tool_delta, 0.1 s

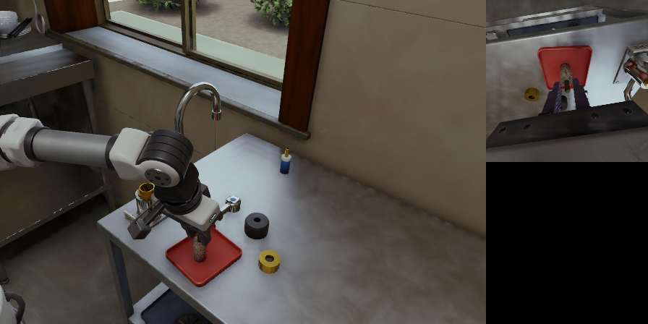R -58 511 489, 16 95 26, -84 -1 54, 23. Base. Camera 584, 3 57 82, 100 -5 0

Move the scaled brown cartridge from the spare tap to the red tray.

R500500500500500500513 B500500500
